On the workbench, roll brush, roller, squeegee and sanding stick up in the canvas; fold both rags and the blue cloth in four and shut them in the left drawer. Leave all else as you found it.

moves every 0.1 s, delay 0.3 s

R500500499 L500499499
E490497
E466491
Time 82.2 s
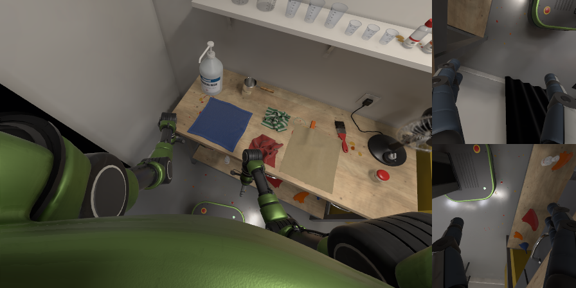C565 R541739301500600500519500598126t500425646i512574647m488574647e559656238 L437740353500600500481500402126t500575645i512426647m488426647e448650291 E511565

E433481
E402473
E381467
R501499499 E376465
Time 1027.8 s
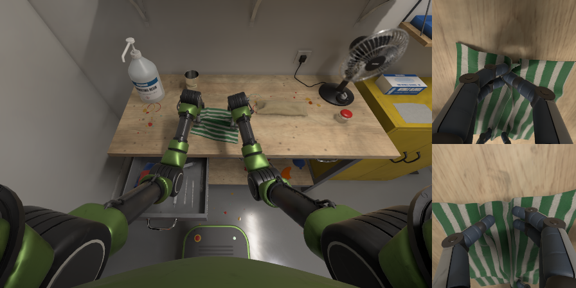C558 R528682395500600498483498402025t500478645i512520646m488521646e545642296 L477680400500600500506500600000t500507644i512498646m488496644e459640299 E500558

Ri500495500m500496500
Rt500504500i500495500m500496500
Ri500495500m500496500
Rt500503500i500495500m500496500
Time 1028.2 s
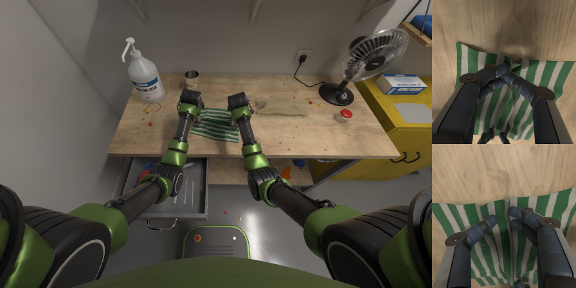C558 R528682395500600498483498402015t500482645i512514647m488516646e545642296 L477680400500600500506500600000t500507644i512498646m488496644e459640299 E500558

Rt500504501i500495500m500496501
Ri500495500m500496501
Rt500504500i500494500m500495500
Rt500505500i500494500m500494500
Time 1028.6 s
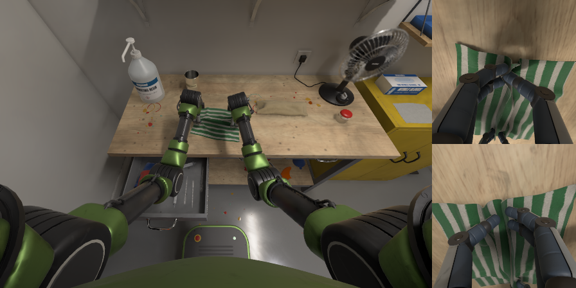C558 R528682395500600498483498402007t500486645i512510647m488511646e545642296 L477680400500600500506500600000t500507644i512498646m488496644e459640299 E500558

Rt500506499i500493499m500494499
Rt500501499i500495499m500493499
Rt500508497i500493497m500492497
Rt500521489i500484491m500483491
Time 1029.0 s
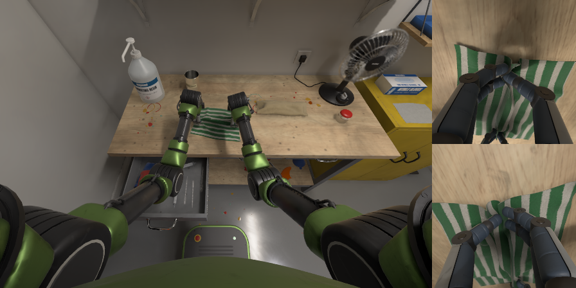C558 R528682395500600498483498402000t500489646i512505647m488507647e545642296 L477680400500600500506500600000t500507644i512498646m488496644e459640299 E500558

Rt500531481i500476485m500476485
Rt500532479i500474484m500475485
hold
hold
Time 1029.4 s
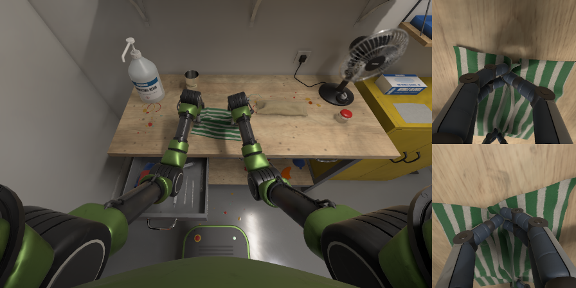C558 R528682395500600498483498402000t500491645i512502647m488503646e545642296 L477680400500600500506500600000t500507644i512498646m488496644e459640299 E500558

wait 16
R501499498 L500499499
R501497498 L500498499
R501493498 L500495499
R500489499 L500492499
R500486499 L500488499
R500483499 L500486499
R500481499 L500484499
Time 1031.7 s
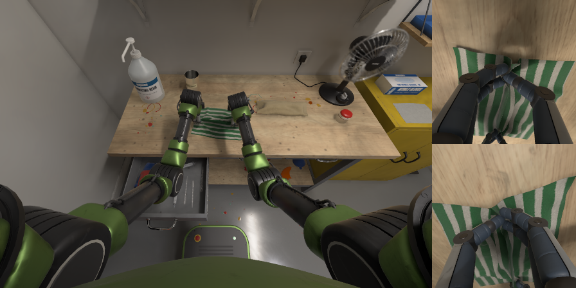C558 R528681395500600498483498402000t500492644i512502646m488503646e545642296 L477679399500600500506500600000t500507644i512498646m488496644e459640298 E500558

R500479499 L500484499
R500484499 L500488499
hold
hold
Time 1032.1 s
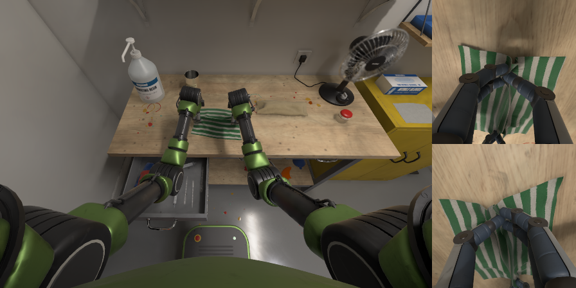C558 R528677395500600498483498402000t500492644i512502646m488503646e545641297 L477676399500600500506500600000t500507644i512498646m488496644e459640299 E500558

hold
hold
R500492498501499500500 L499493496501499500500
R500484497502498500500 L499486492501498500500
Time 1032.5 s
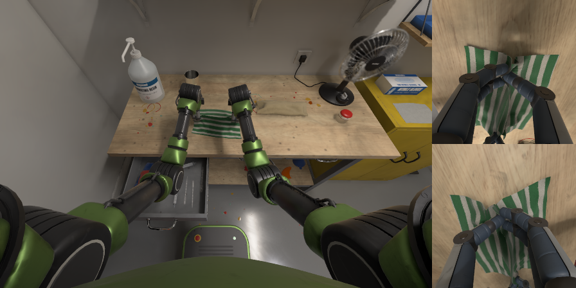C558 R528672395500600498483498402000t500492644i512502646m488503646e545640298 L477672399500600500506500600000t500507644i512498646m488496644e459639300 E500558

R500475494503497500500 L499477487502495500500
R499469491503497500500 L499472483502494500500
R499467488504497499500 L500469479502493500500
R500467485504497499500 L500468477502493500500
R500469481 L500469476502494500500
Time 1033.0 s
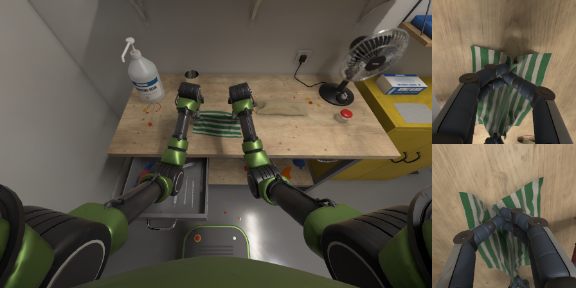C558 R528668394500600500485500401000t500492644i512502646m488503646e545641297 L477669397500600501504499600000t500507644i512498646m488496644e459640298 E500558

R500470477502498500500 L499471475502496500500t500472482
R500473474 L500472473501497500500
R500475471501499500500 L500474471501497500500
R500480468 L500477469501497500500
